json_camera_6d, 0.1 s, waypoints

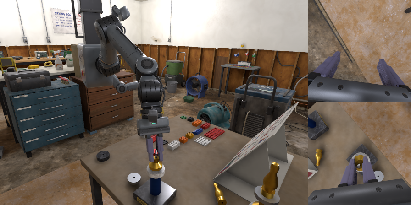R 5 171 565, 9 99 -5, -97 8 -24, 19. L 28 -23 1832, -1 94 34, -31 32 -90, 94. Base. Camera 1323, 1 -94 -34
{"right": {"position": [0.005, 0.171, 0.565], "rotation": [0.233, -0.073, -0.970, -0.968, 0.078, -0.238], "gripper": 0.019}, "left": {"position": [0.028, -0.023, 1.832], "rotation": [0.951, 0.110, -0.290, -0.310, 0.319, -0.896], "gripper": 0.094}, "base": [0.000, 0.000, 0.000]}

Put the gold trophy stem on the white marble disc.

{"right": {"position": [0.005, 0.177, 0.567], "rotation": [0.232, -0.073, -0.970, -0.968, 0.079, -0.238], "gripper": 0.040}, "left": {"position": [0.028, -0.024, 1.832], "rotation": [0.951, 0.110, -0.290, -0.310, 0.319, -0.896], "gripper": 0.094}, "base": [0.000, 0.000, 0.000]}
